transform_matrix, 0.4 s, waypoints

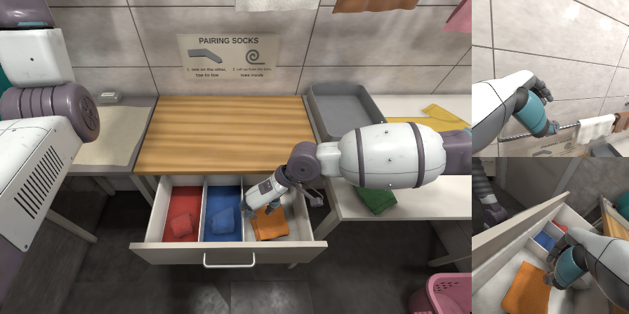R 490 -82 743, 1 -7 -100, -17 98 -7, 26, tips 22 35 153, 30 81 155, 5 81 154. L 845 183 1445, 23 -71 -67, -95 0 -32, 52, tips 21 -22 153, 30 -94 155, 6 -95 154. Base. Head 0 52. Camera 205 0 1403, 62 0 -79, 0 -100 0
right matrix: -0.985 -0.172 0.010 0.490 -0.172 0.982 -0.073 -0.082 0.003 -0.074 -0.997 0.743; gripper: 0.026; thumb: 0.022 0.035 0.153; index: 0.030 0.081 0.155; middle: 0.005 0.081 0.154
left matrix: -0.222 -0.948 0.228 0.845 -0.707 -0.005 -0.707 0.183 0.672 -0.318 -0.669 1.445; gripper: 0.052; thumb: 0.021 -0.022 0.153; index: 0.030 -0.094 0.155; middle: 0.006 -0.095 0.154
base: 0.000 0.000 0.000
head: 0.000 0.906

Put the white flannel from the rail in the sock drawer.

right matrix: -0.985 -0.172 0.007 0.490 -0.172 0.982 -0.073 -0.081 0.005 -0.073 -0.997 0.749; thumb: 0.022 0.034 0.153; index: 0.030 0.081 0.154; middle: 0.005 0.082 0.155
left matrix: -0.221 -0.948 0.228 0.845 -0.707 -0.005 -0.707 0.183 0.671 -0.318 -0.670 1.445
base: 0.000 0.000 0.001
